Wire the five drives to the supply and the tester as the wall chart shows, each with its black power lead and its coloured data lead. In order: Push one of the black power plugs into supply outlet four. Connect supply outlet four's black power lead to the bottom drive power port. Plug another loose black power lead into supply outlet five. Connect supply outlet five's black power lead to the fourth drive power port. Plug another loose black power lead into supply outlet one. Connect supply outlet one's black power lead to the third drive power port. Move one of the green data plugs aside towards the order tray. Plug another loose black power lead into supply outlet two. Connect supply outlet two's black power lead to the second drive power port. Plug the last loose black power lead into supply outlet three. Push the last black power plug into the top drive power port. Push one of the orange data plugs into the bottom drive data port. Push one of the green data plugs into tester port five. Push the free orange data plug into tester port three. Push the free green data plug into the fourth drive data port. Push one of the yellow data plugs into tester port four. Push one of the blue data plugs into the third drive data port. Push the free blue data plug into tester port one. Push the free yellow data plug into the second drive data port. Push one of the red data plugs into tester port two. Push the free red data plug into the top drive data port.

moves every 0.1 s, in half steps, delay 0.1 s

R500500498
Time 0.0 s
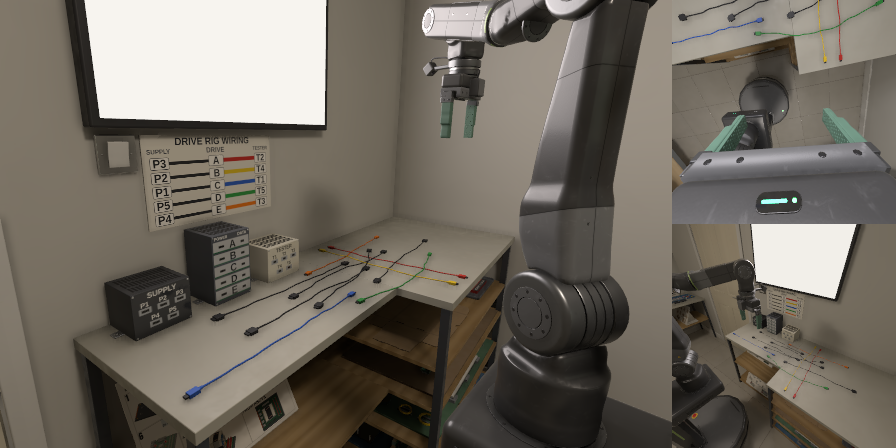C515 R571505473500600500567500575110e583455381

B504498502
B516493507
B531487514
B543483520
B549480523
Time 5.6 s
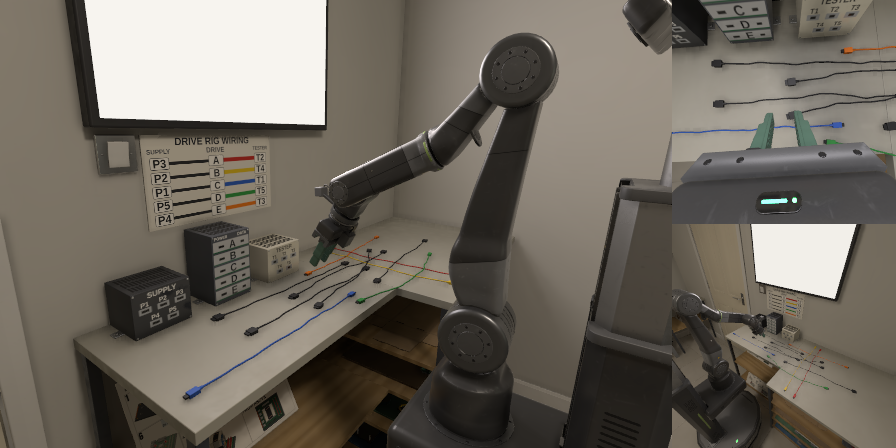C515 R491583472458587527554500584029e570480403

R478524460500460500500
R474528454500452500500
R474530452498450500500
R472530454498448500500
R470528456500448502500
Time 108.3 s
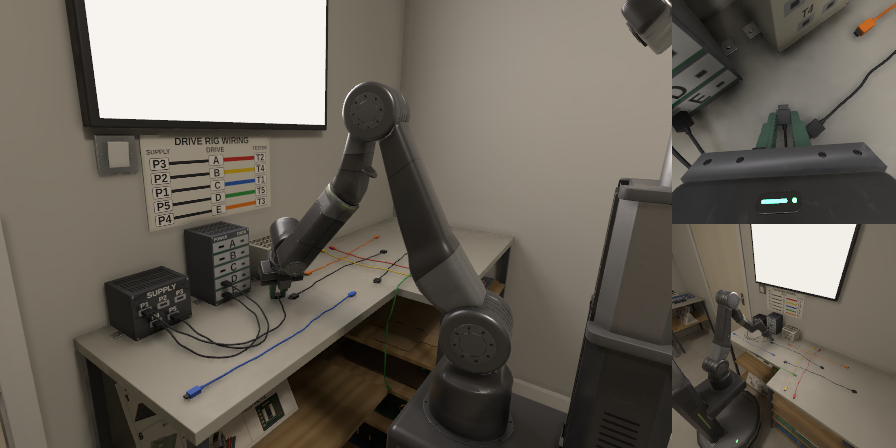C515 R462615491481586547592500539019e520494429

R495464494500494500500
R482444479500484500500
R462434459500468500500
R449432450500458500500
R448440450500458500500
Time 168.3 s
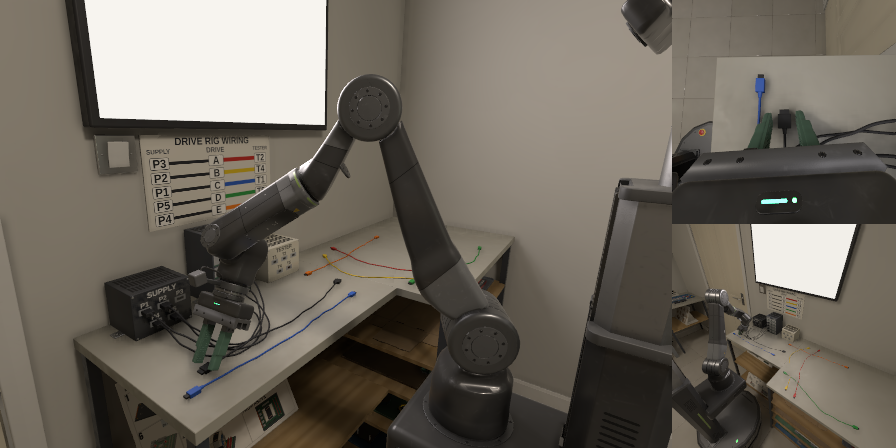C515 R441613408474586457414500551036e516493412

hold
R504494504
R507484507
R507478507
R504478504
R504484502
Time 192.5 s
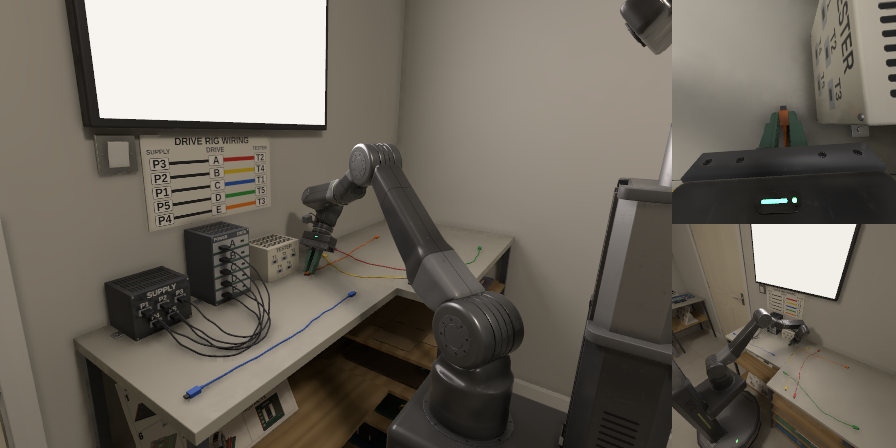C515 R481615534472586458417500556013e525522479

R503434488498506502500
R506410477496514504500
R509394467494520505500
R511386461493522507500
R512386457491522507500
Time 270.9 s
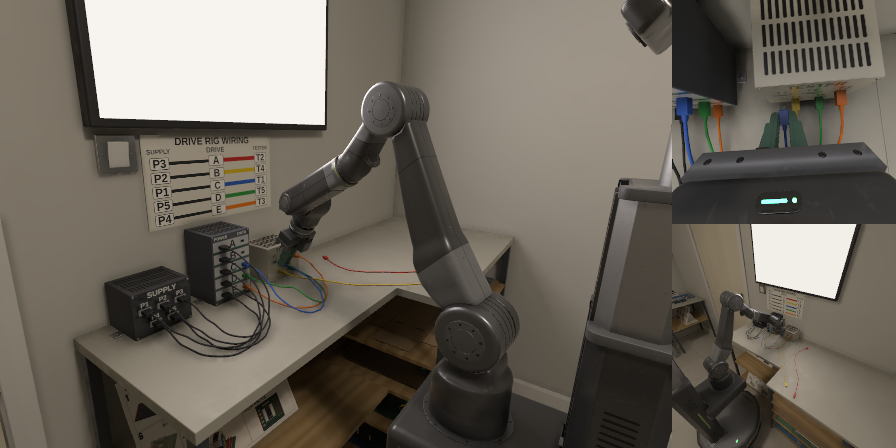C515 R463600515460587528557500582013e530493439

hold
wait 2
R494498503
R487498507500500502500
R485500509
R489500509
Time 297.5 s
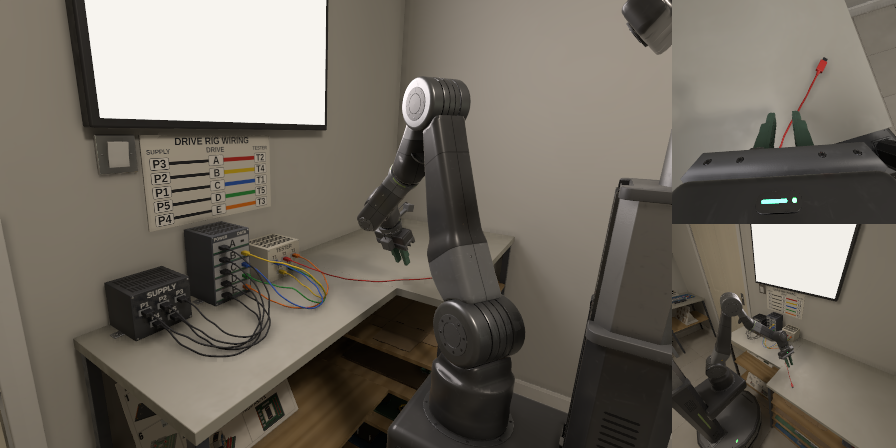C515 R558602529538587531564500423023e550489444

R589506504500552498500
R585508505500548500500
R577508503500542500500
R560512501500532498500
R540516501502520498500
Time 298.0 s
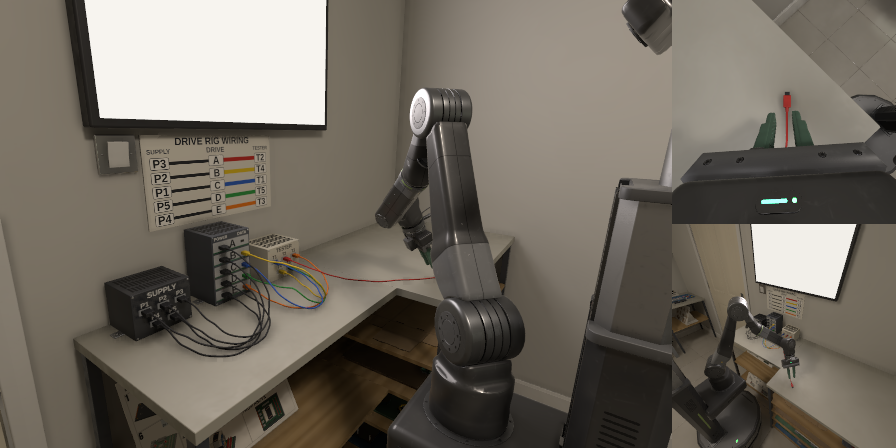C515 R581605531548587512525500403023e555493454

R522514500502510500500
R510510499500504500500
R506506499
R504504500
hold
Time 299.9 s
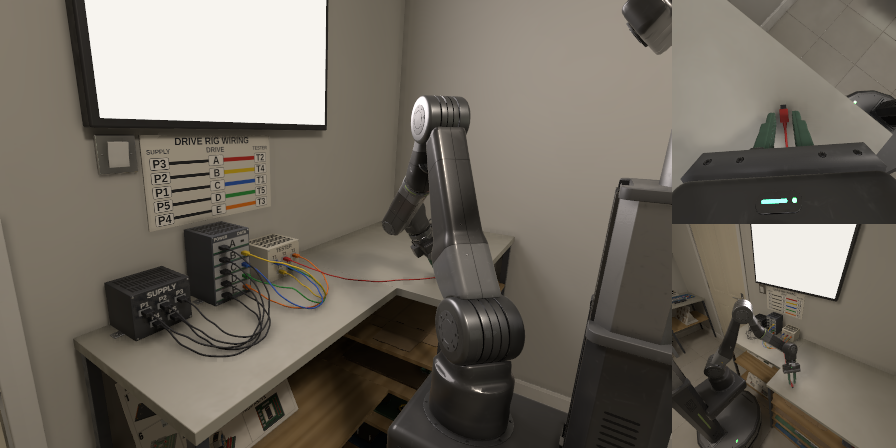C515 R586611531549587509518499402023e557496461

R502512498502498500500
R502508498
hold
hold
R500498498500500500477
hold
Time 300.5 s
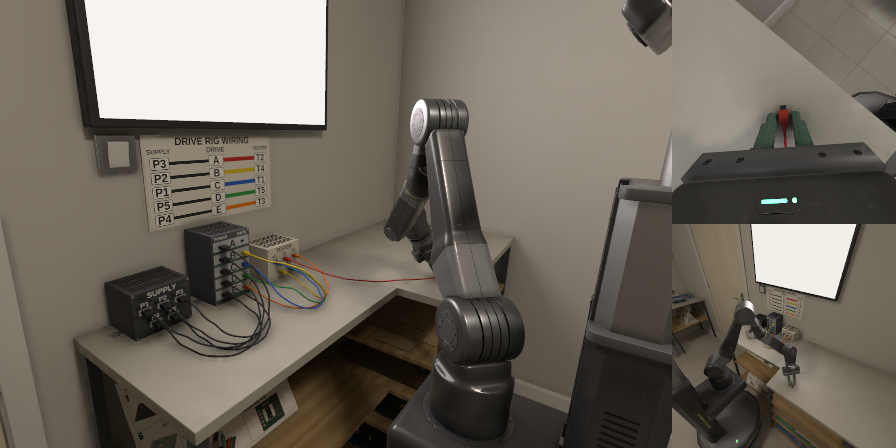C515 R587615531549587510519500402023e557497463

hold
hold
R500496498
R494478497500498500500
R481460494500492500500
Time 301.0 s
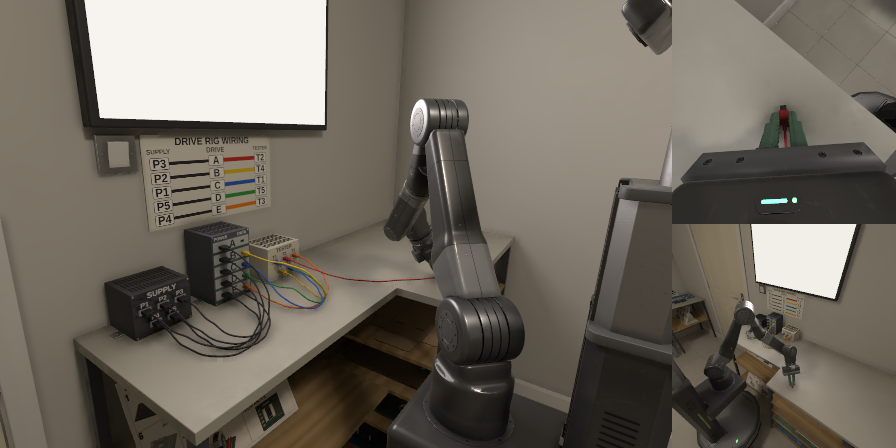C515 R586614531549587509519500402013e557497462

R454456482500478500500
R427462472500466500500
R407466466500456500500
R396470463500452500500
R392470461500450500500
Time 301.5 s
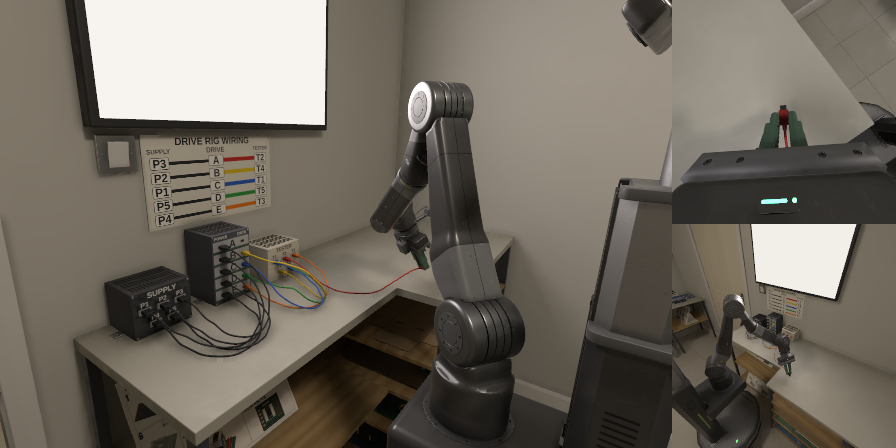C515 R569604525545586523546500411013e553490449

R390470461498448502500
R390470461498448502500
R390470461500448502500
R388470464500448502500
R388470462500448500500
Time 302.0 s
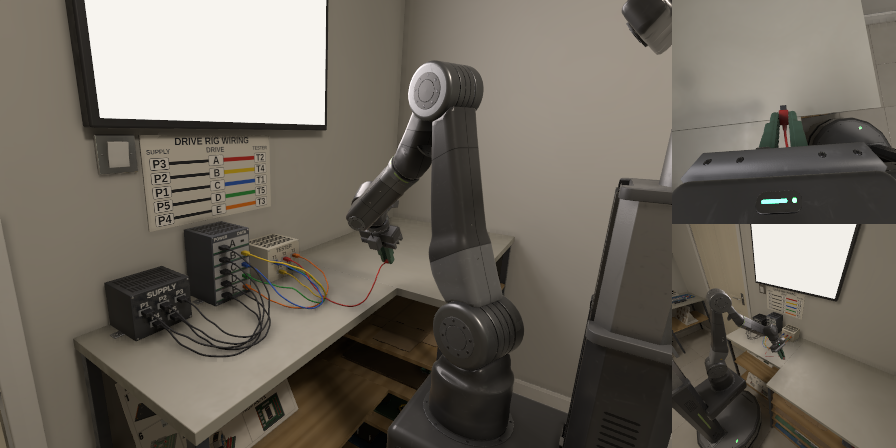C515 R539596515529586541582500443013e550485431

R386470462498448500500
R386470462498448502500
R386470464500446502500
R388468464500446500500
R386468462498448500500
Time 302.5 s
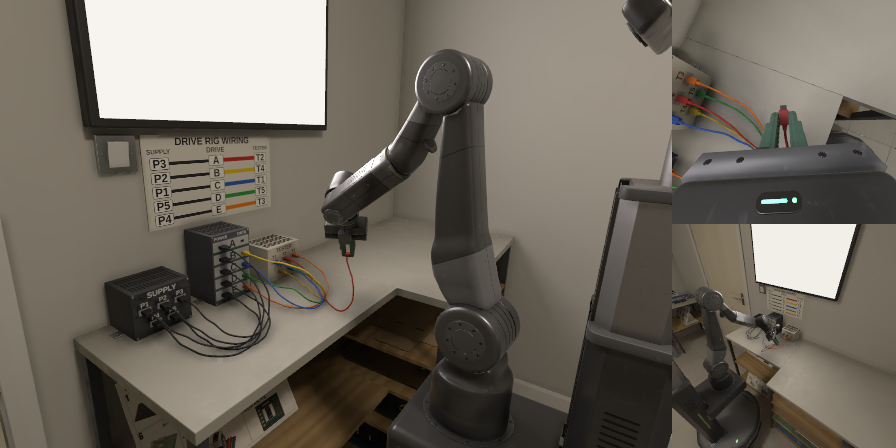C515 R509588505506586550599499489013e551482420

R386470462498448502500
R386470464500446502500
R386468464500446502500
R386468464498446500500
R388470464498446500500
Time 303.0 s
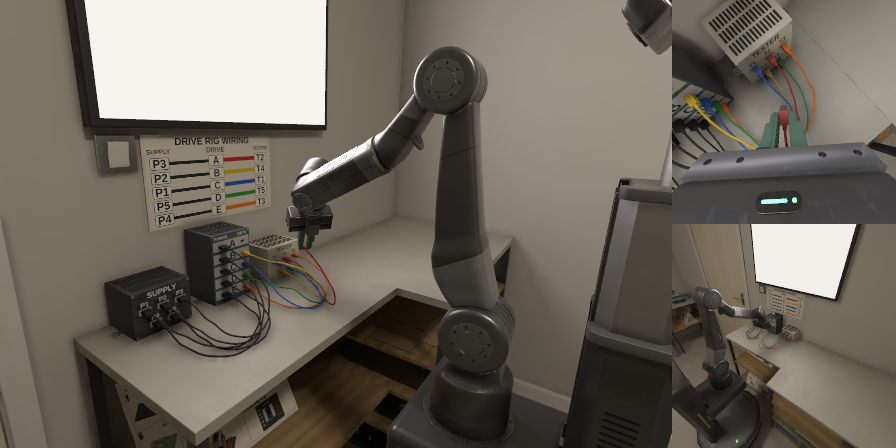C515 R478579495482587546593499537013e549482416

R391474465500448502500
R397478469500450502500
R418490483500454502500
R441504495500460502500
R460508503500472500500
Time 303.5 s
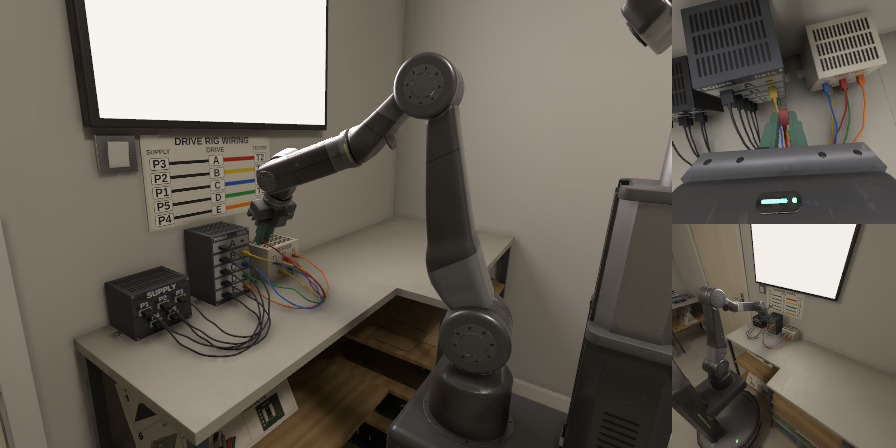C515 R452575488463587533566500575013e541484418

R474506506500484500500
R485504507
R490500505500498500500
R496498502
R500498502
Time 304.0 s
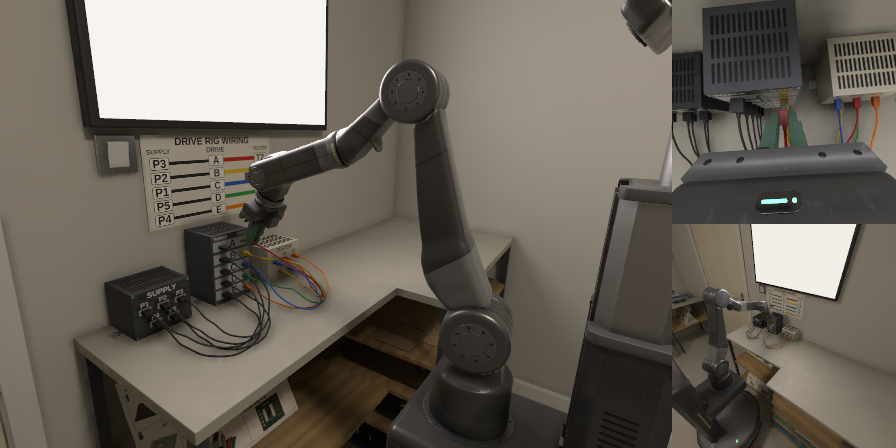C515 R445576490460587529558499582013e535486421

hold
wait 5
R504498500
hold
hold
hold
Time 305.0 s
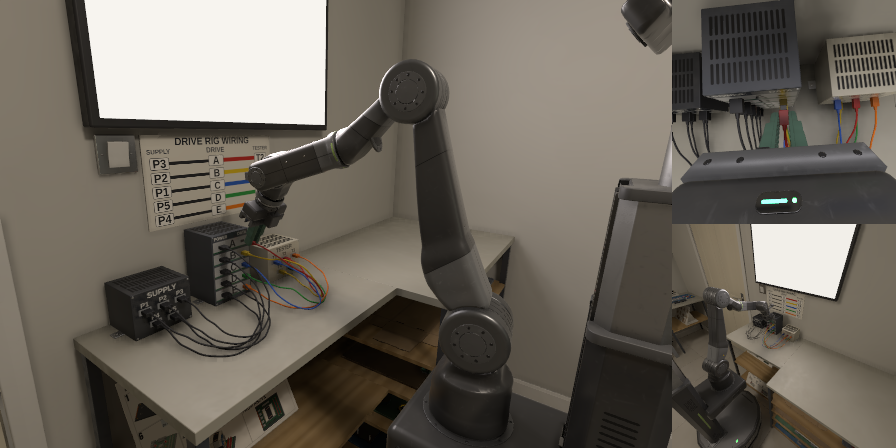C515 R446576490460587529558499582013e535486421

R492500505500500502500
R485502509
R485500511
R489498509
R489498509
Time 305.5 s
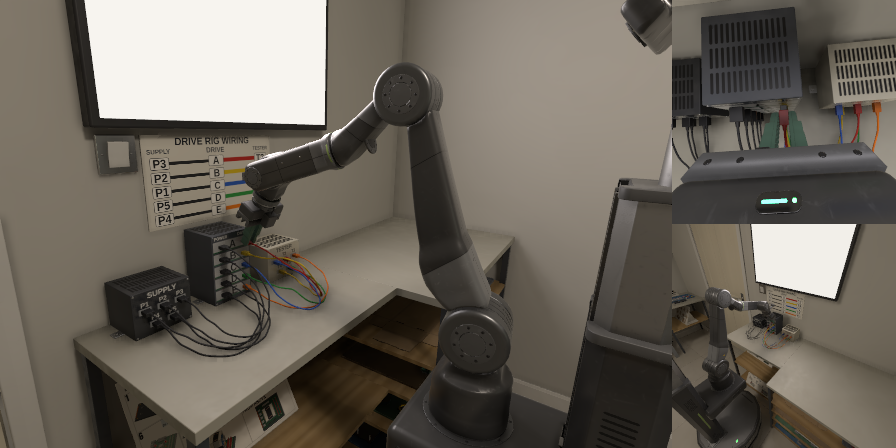C515 R443576492459587529558500582013e533487423

R485500509
R481500512
R477500516
R483500514
R487500511
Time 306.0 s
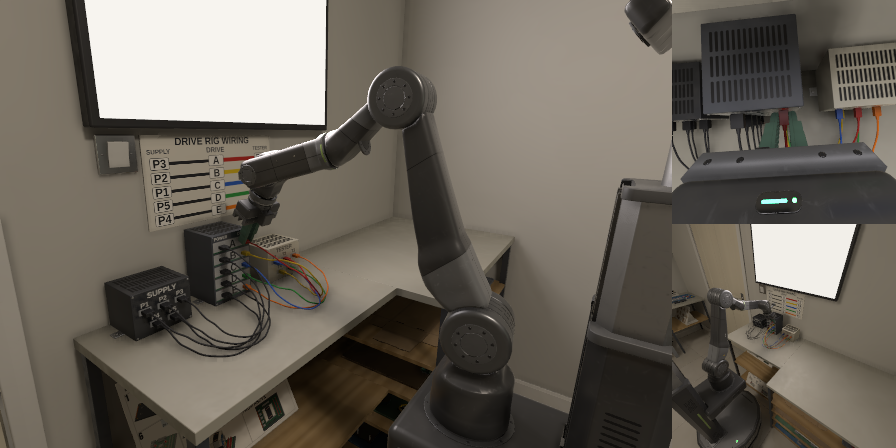C515 R441576493461588528558500582013e530489424

R496500504
R506500497
R508500495
hold
hold
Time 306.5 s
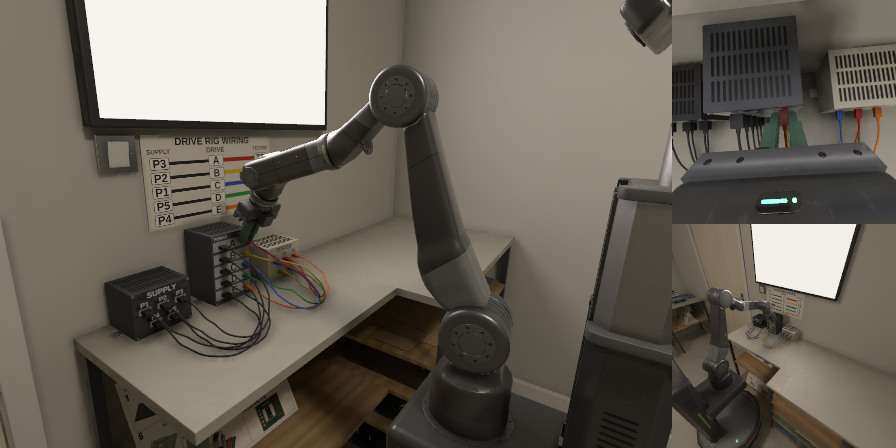C515 R441576493459586529558500582013e531488424

R502498498500500500500
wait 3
R502498500
hold
hold
R502498498
R502498498500500500521
hold
hold
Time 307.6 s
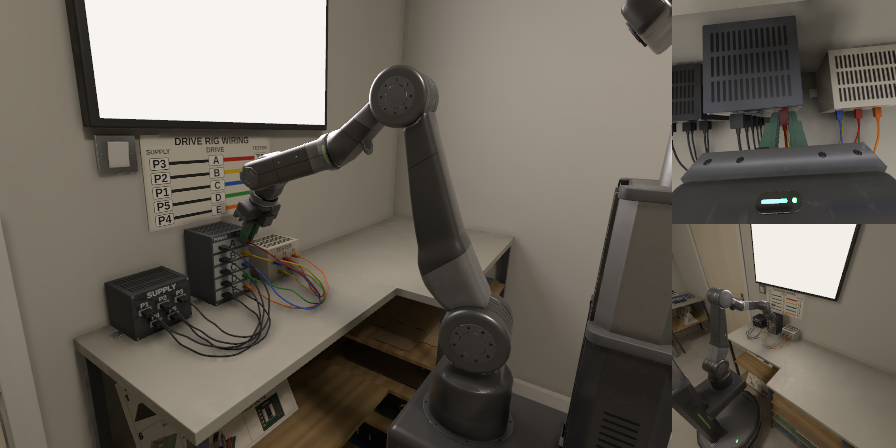C515 R441576493459586529558500582013e531488424

hold
hold
hold
hold
R510488495
R519470488498500500500
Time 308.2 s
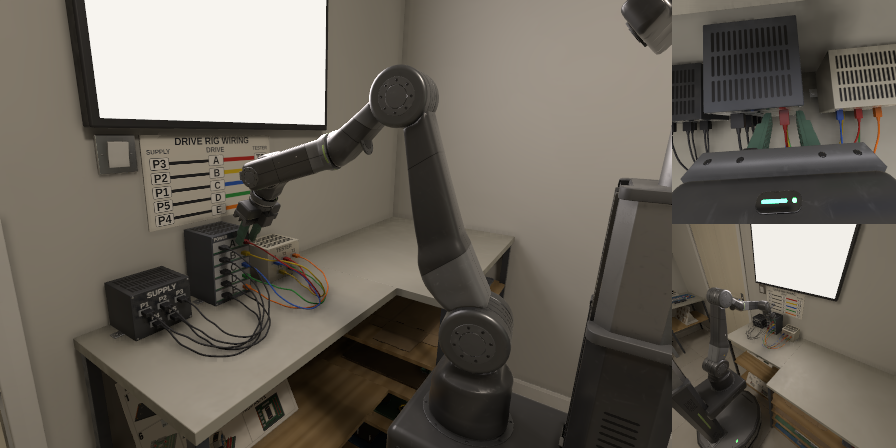C515 R441576493459586529558500582034e531488424

R534452477
R545440468
R559436459
R568436454
R572438452
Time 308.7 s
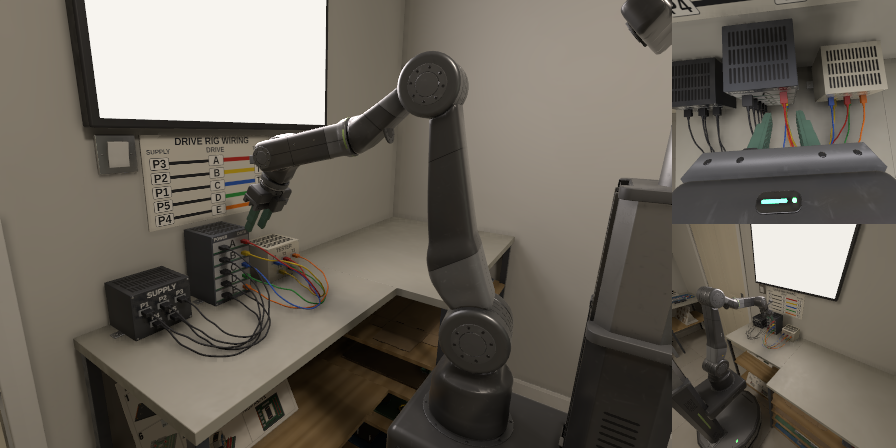C515 R451564487459586529558501582034e544483417

R572438450
R568442452500500498500
R561450459
R547462468
R534470477
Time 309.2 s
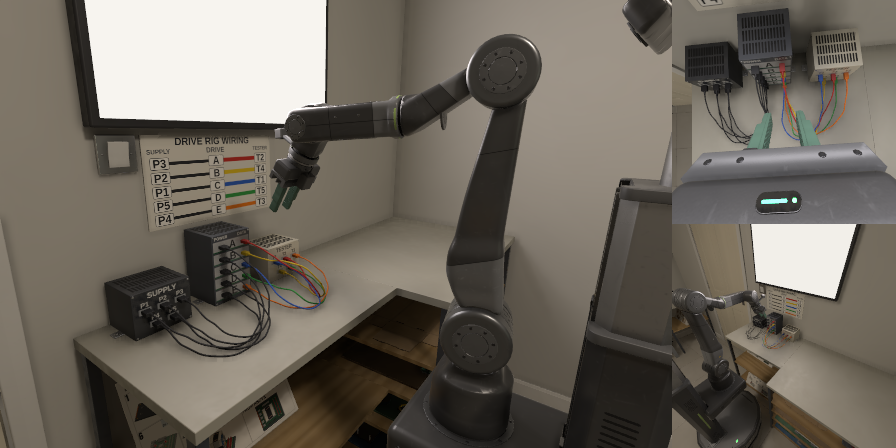C515 R469548474459587529558500582034e567480405

R521482486
R509492493
hold
hold
hold
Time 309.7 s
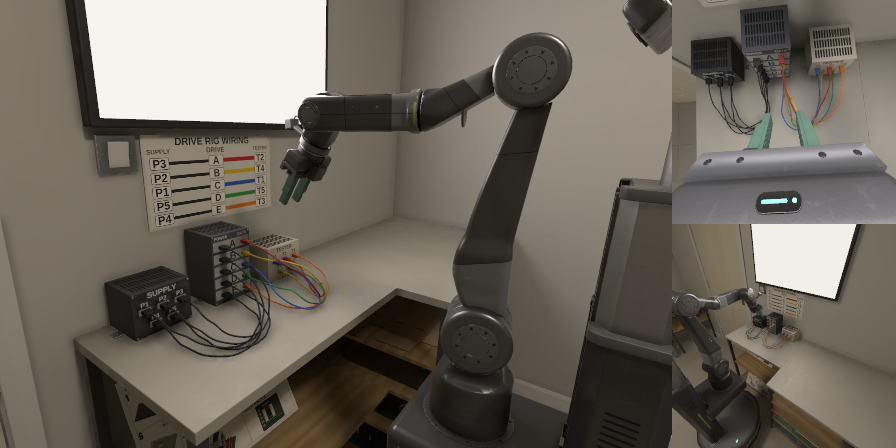C515 R474544470459587529558500582034e574480402

hold
hold
R498502500
hold
R500500500
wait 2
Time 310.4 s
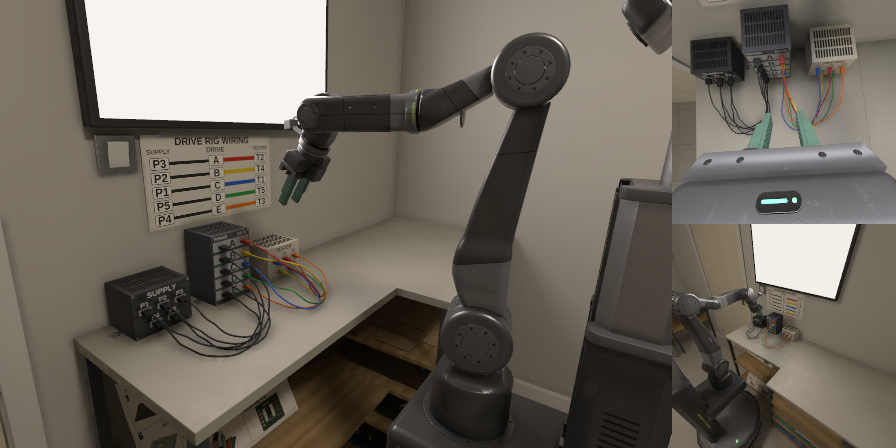C515 R474544470459587529558500582034e573480402

hold
hold
hold
hold
hold
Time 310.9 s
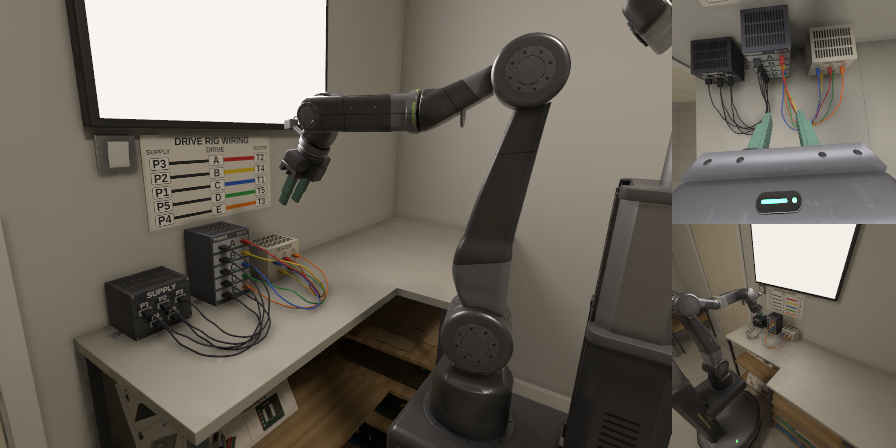C515 R474544470459587529558500582034e573480402

done
